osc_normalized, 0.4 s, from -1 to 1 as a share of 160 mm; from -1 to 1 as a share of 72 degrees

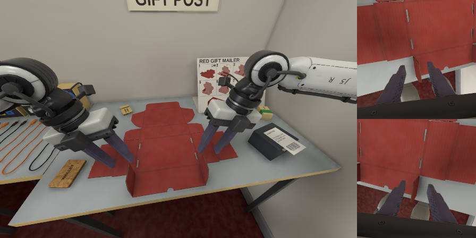R 372 -147 107, 0 27 -96, 0 -96 -27, 50. L 371 130 107, 0 -27 -96, 0 -96 27, 50. Base. Head -9 40. Camera 154 -13 432, 76 -11 -64, -15 -99 0

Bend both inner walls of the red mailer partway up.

[0.279, -0.402, -0.108, -0.064, 0.000, 0.001, 0.22, 0.278, 0.403, -0.111, 0.068, 0.000, -0.001, 0.22, 0.000, 0.000, 0.000, 0.000, 0.000]
